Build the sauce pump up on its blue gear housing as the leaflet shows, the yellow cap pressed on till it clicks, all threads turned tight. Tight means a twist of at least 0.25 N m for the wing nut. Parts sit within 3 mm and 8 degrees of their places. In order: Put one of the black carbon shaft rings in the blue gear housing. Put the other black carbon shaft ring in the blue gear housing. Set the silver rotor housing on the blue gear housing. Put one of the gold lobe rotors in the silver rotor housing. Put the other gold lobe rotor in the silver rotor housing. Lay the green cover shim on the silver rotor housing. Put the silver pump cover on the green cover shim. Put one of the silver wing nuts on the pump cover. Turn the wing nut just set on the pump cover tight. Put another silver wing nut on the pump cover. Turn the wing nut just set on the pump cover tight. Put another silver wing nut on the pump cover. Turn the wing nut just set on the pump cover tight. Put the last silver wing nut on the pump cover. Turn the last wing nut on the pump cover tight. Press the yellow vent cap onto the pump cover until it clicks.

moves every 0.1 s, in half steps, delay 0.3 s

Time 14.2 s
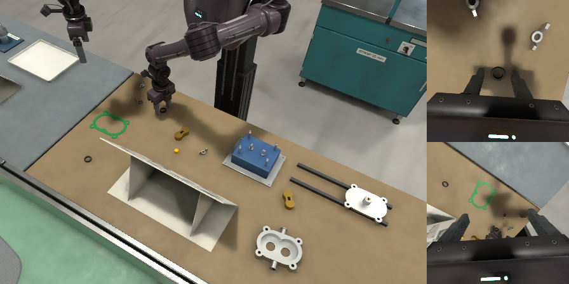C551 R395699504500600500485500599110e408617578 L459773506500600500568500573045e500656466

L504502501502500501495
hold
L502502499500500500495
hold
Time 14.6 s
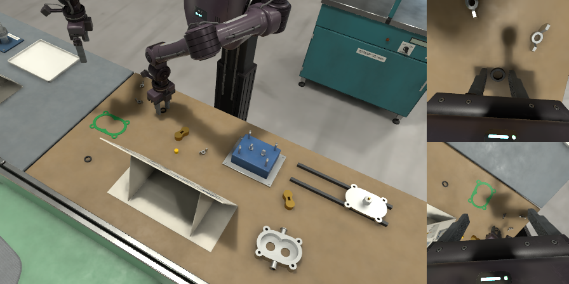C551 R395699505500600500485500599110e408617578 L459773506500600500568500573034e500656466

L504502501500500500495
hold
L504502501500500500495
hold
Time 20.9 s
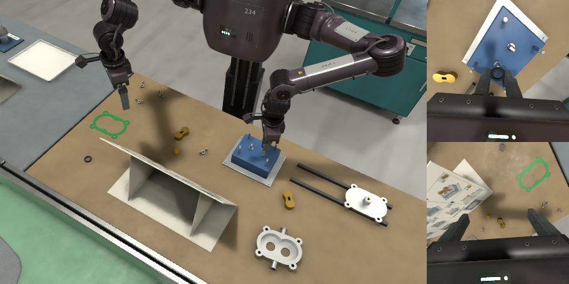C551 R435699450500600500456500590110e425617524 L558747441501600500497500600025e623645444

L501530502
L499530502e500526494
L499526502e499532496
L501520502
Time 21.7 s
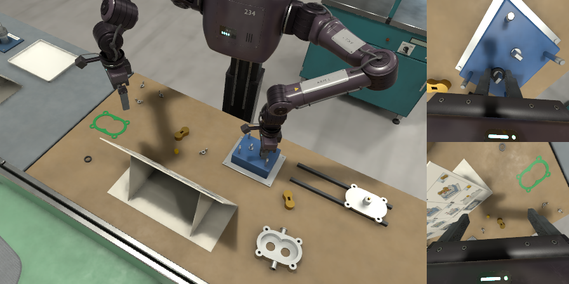C551 R435699450500600500456500590110e425618524 L558758441500600500497500600025e622654442

L501500502500500500513
hold
hold
hold
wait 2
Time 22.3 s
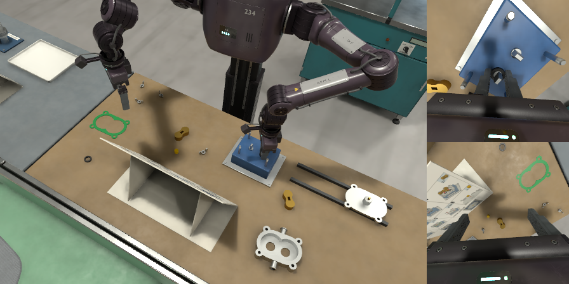C551 R435699450500600500456500590110e425618524 L558758441500600500497500600038e623654442

R499502502500500500460 L499496502
R486522498500498500460 L499474502
R470546496500498500460 L500446500
R452572493500498500500 L499426496500498500500
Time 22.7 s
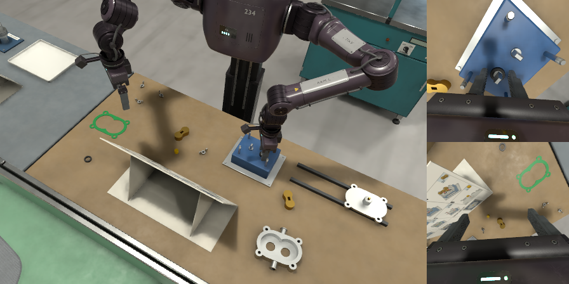C551 R435700450500600500456500590110e425618524 L558758441500600500497500600038e622654442

R441588488498496499500 L500422484500492500500
R435596486498496501460e479556471 L499440452500482500500
R435598486499496502466e477570471 L497464418500472500500
R437602487500496500500e479580469 L497494396500466500500
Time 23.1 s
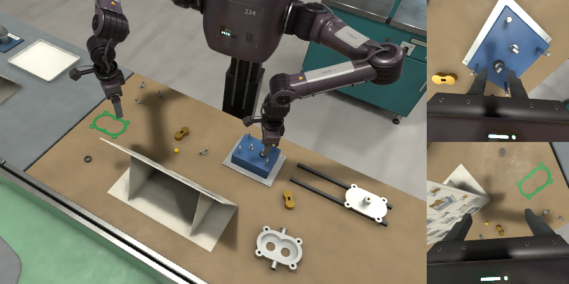C551 R424716447500600500454500589077e422625521 L558742437500600500493500600038e626648445

R437602487498496499500e485582471 L497516389500464500500
R437600487498496501500e494578467 L499536396500466500500
R439600489498496501500e504576462 L501550413500472500500
R443596489498496501500e511582459 L501552444498482499500
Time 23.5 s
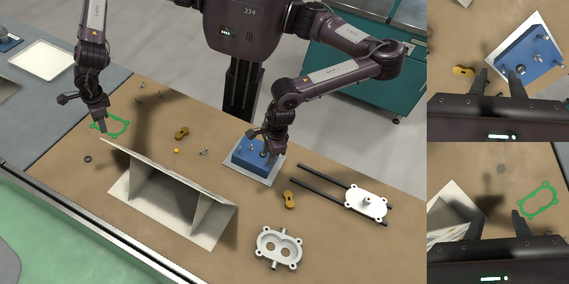C551 R409739444501600500451500587051e417641515 L557742414500600501468499595038e622647442

R449590490498496499500e518582457 L501546473498490499500
R462572496 L502526492
R478550498499498502500
R492522500
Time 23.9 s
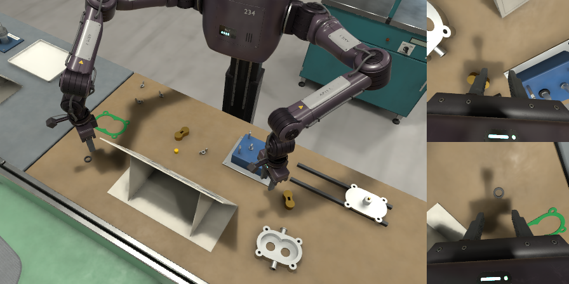C551 R397760441501600500449500586051e419657508 L556753403500600501456499590038e614652438

hold
R501498502
hold
hold
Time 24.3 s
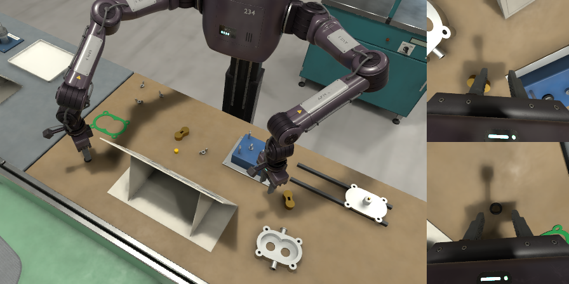C551 R395765441500600500448500585051e421662504 L557753403500600500456500590038e614652438

hold
hold
hold
L501500504
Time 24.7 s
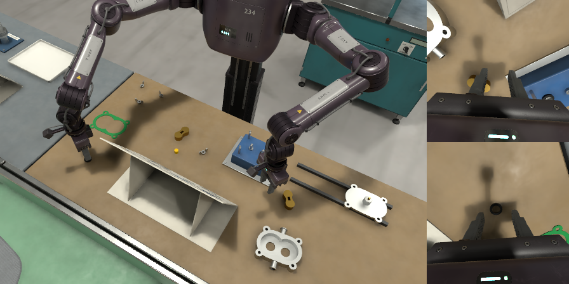C551 R395765441500600500448500585051e421662504 L557753403500600500456500590038e614652438

hold
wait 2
R504516499
R507532498
R506536500
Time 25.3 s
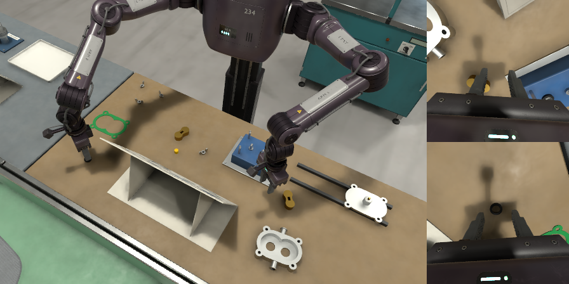C551 R394765441500600500448500585051e421662504 L556753404500600500456500590038e614652438

R502530501498500499495 L502498501
R501520502
R503510503
hold
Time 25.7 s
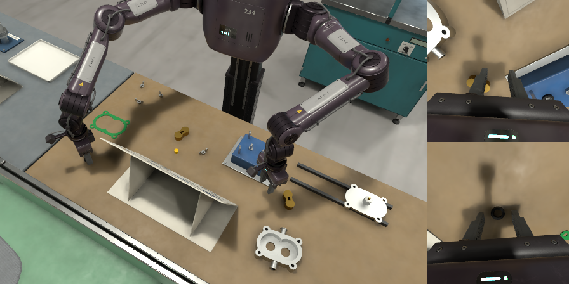C551 R395772440500600500448500585051e423667502 L556753403500600500456500590038e614652438

R503502505500500500495
hold
R503502503500500500495
hold
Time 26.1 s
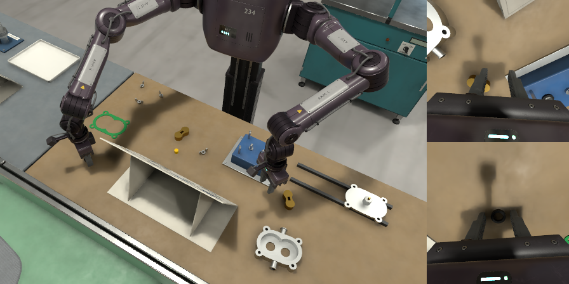C551 R395774440500600500448500585041e424668501 L557753403500600500456500590038e614652438

R504500501500500500495
hold
R503500503500498500495
hold
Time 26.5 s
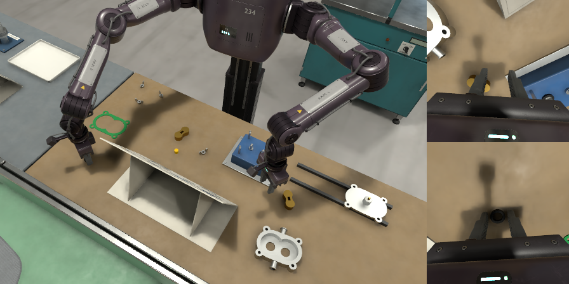C551 R395774440500600500448500585031e424669501 L557753403500600500456500590038e614652438

R501500504500500500495
hold
hold
R503488505
R503476505
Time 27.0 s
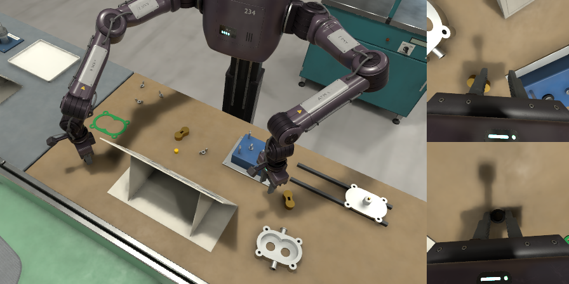C551 R395774440500600500448500585027e424669501 L557753403500600500456500590038e614652438

R501470504
R501474504
R503484505
hold
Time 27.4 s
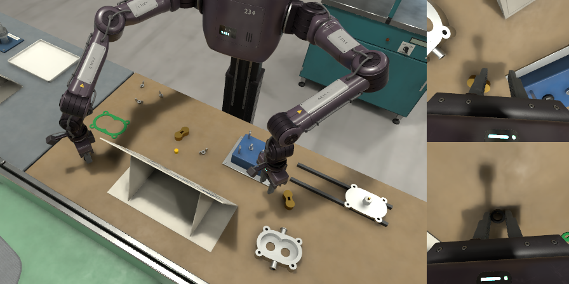C551 R395770440500600500448500585027e423666502 L556753403500600500456500590038e614652438

R501498502
hold
B500501500
B501508496
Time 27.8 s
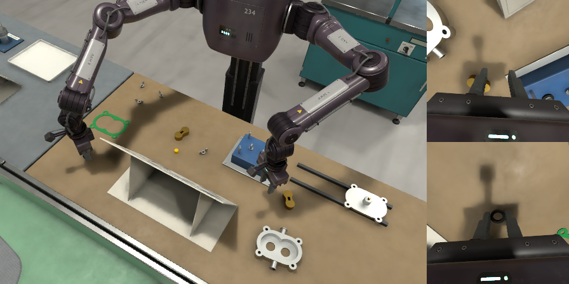C551 R395768440500600500448500585027e423665502 L557753403500600500456500590038e614652438

B502521489
B503535481
B504545475
B505552472
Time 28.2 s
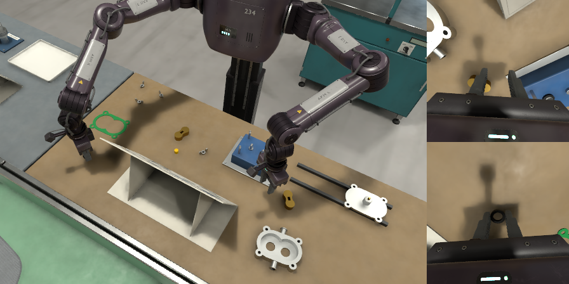C551 R396769441501600500449500586027e426665502 L557753402501600500458500591038e616652435

B505553471
B504550473
B504541477
B503529483
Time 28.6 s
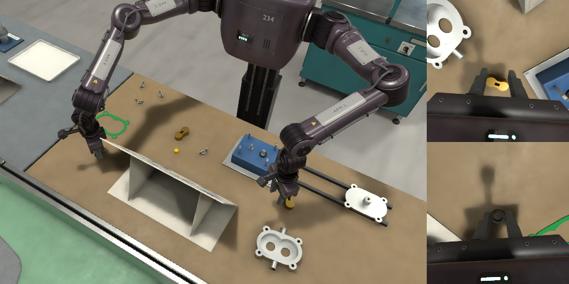C551 R411768442500600500457500590027e442665502 L567754389500600500466500594038e627652420

B501515491
hold
hold
hold
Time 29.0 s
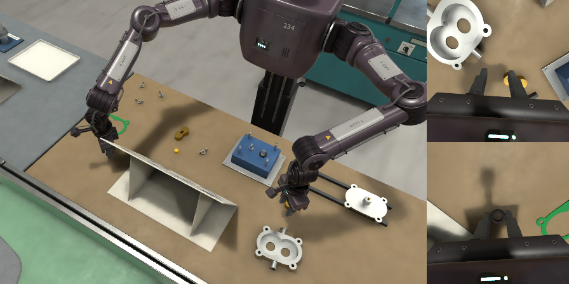C551 R416768443500600500461500592027e452665501 L570754383500600500470500595038e632652409

hold
hold
hold
hold
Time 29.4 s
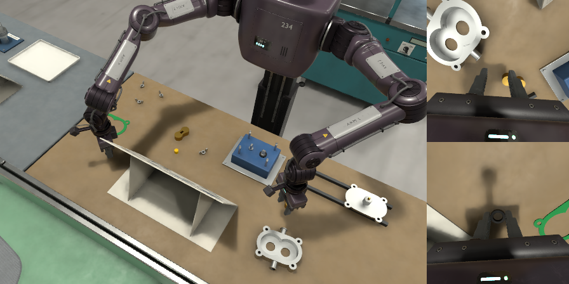C551 R415768444500600500461500592027e452665502 L569753384500600500470500595038e632652409

hold
hold
R509472505
R521444506
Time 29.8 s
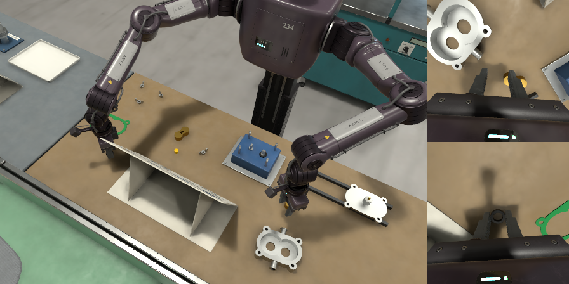C551 R415768443500600500461500592027e452665501 L570753384500600500470500595038e632652409

R546426513
R573424522500502500500
R592432527
R606446531501504498500
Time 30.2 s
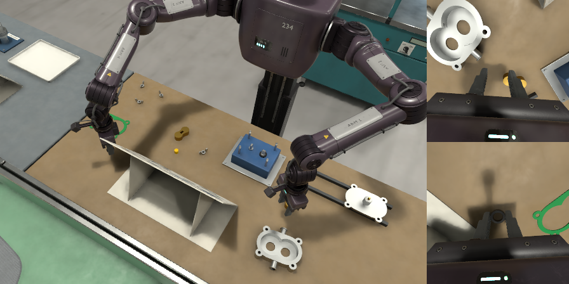C551 R422756445500600500461500592027e448658508 L569753384500600500470500595038e632652409

R612460529
R616470523502504499500e498484514
R620476514e504486493
R622480508502502499500e508478477
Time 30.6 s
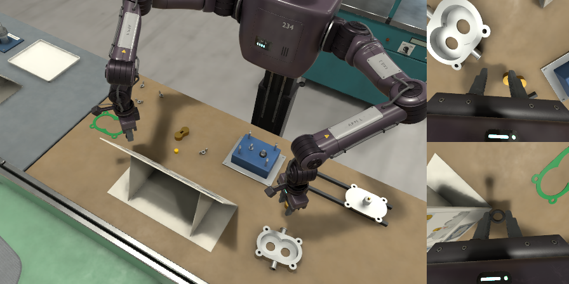C551 R445745451500600499463501593027e445652521 L570753384500600500470500595038e632652409

R624484501501504498500e512478464
R623488496e515488452
R622492492501502498500e526480437
R622494492501502498500e535476427
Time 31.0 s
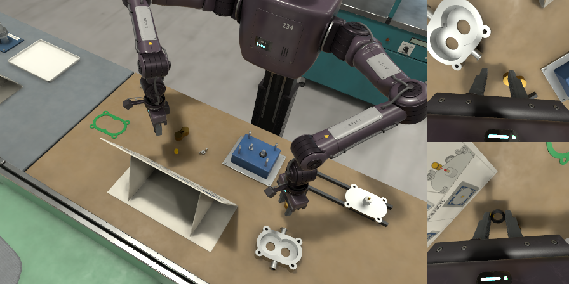C551 R471741452500600500466500594027e446648518 L570753384500600500470500595038e632652409

R621496490500504500500e538490423
R621498490e545500419
R621500490501502498500e551504419
R621502491501504498500e563488420
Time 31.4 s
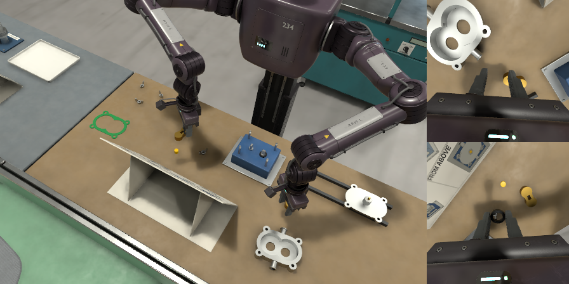C551 R494740449500600500467500595027e452644504 L570753384500600500470500595038e632652409

R619504495e571488422
R619506497498502499500e574504427
R614510500498504499500e574516433
R605514502
